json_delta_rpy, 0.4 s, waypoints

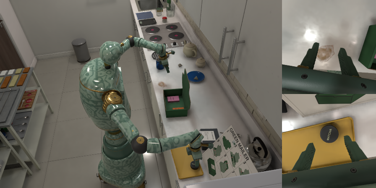R 481 -521 83, 8 1 -100, 0 -100 -1, 65. L 509 290 157, 27 -4 -96, -13 -99 0, 44. Base. Camera 161 -1229 1273, 5 75 -66, 99 -14 -8

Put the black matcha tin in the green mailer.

{"right": {"position": {"x": 7.2, "y": -0.3, "z": -66.4}, "rotation": {"roll": -0.5, "pitch": -0.5, "yaw": 0.3}}, "left": {"position": {"x": -0.1, "y": 0.2, "z": 0.0}}, "base": {"forward": 0.0, "left": -0.1, "turn_left": 0.0}}
